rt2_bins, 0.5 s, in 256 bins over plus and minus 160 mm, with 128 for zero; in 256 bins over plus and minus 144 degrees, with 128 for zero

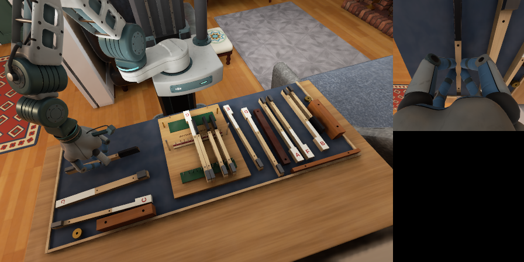R 386 -347 59, 1 0 -100, 72 -69 0, 17, tips 0 -18 155, 17 0 156, 0 18 156, -18 0 156. Base. Camera 751 -75 621, -55 11 -83, 29 96 -6

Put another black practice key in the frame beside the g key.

0 145 209 159 128 128 152 252 128 128 128 128 128 128 128 128 128 128 128 128 128 128 128
